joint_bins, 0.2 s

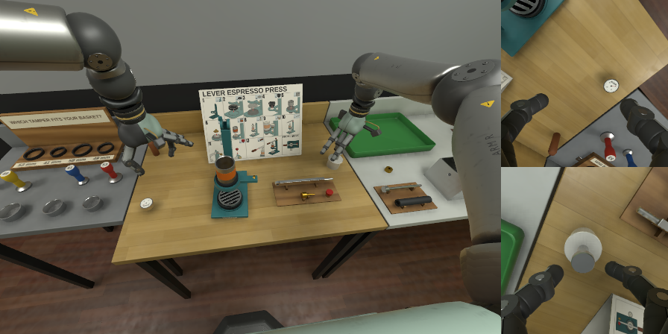R joints 105 31 -136 47 -69 35 -15, 664 -441 121, -1 0 -100, -53 85 1, 43, tips 0 -31 145, 23 103 129, 0 29 147, -23 103 129. L joints 131 30 -128 102 -67 28 106, 547 202 242, 3 1 -100, -64 77 -1, 74, tips 0 47 145, 23 -102 129, 0 -45 146, -23 -101 131. Torso joints 776. Base. Camera 134 -11 641, 66 -8 -74, -13 -99 0

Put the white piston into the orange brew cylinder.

117 127 135 119 129 124 124 86 128 128 128 128 128 128 128 128 128 128 128 128 128 128 128 128 128 128 128 151 128 128 128 128 128 128 128 128 128 128 128 128 128 128 128 128
